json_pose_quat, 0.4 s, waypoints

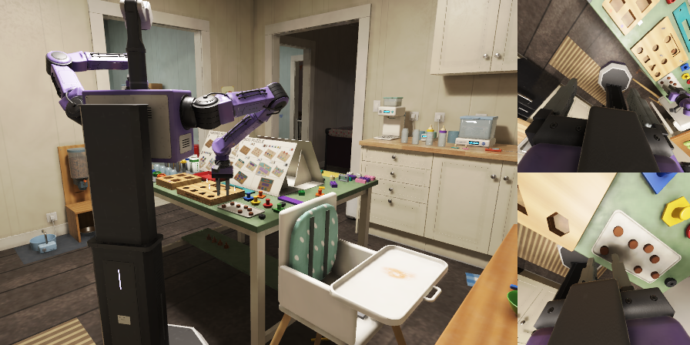R 338 -211 75, 1 0 -100, 18 -98 0, 30. L 474 252 461, 0 0 -100, 0 -100 0, 94. Base. Camera -1061 -642 504, 96 18 -22, 18 -98 0
{"right": {"position": [0.338, -0.211, 0.075], "rotation": [0.000, 0.996, 0.093, 0.004], "gripper": 0.030}, "left": {"position": [0.474, 0.252, 0.461], "rotation": [0.000, 1.000, 0.000, 0.001], "gripper": 0.094}, "base": [0.000, 0.000, 0.000]}

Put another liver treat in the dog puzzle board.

{"right": {"position": [0.337, -0.213, 0.021], "rotation": [0.001, 0.996, 0.092, 0.002]}, "left": {"position": [0.475, 0.252, 0.461]}}
